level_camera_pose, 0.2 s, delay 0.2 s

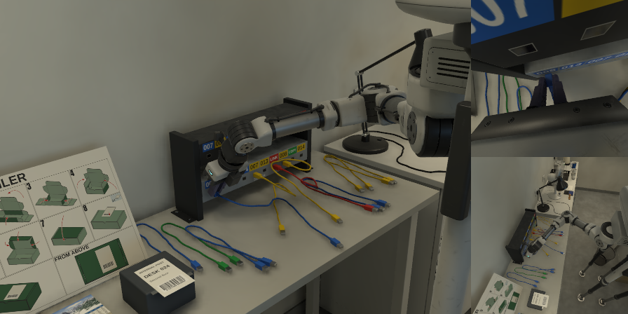R -78 610 1256, -36 84 41, 75 0 66, 13. Camera 1457, -1 38 93, 100 3 0
R481652564464584541575500566013

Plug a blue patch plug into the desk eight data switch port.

R480652565463582543575500566000
